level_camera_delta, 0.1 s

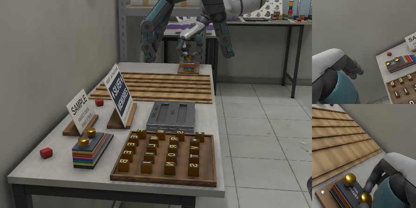R 153 351 1638, -2 100 0, -95 -1 -30, 11, tips 24 34 134, 27 77 136, 8 54 92. L 62 124 644, 0 100 0, 100 0 5, 119, tips 22 14 152, 30 -130 154, 6 -130 154. Base. Camera 415, 0 34 94, 100 0 0

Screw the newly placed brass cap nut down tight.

R498500500500479500499t500500500i501497500m500500501 L500500500500500500500 B500500500
